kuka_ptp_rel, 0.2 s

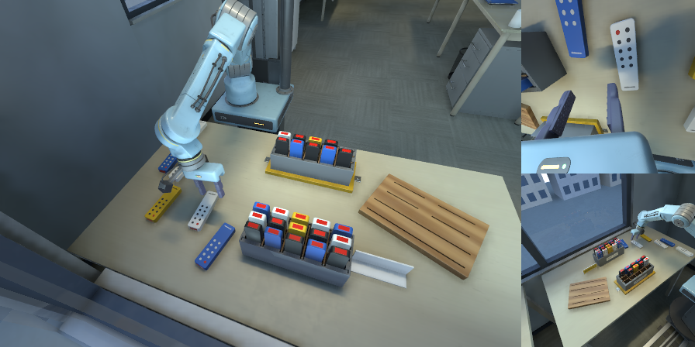R joints -32 50 -37 79 -115 -65 0, 686 157 105, 17 20 -97, -1 -98 -20, 51. Torso joints 467. Base. Camera 999 465 624, -61 -26 -75, -33 94 -5

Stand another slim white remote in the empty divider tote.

PTP_REL {A1 3.62, A2 6.89, A3 -0.28, A4 -11.31, A5 -2.48, A6 -8.57, A7 7.35}
GRIP(50.6)
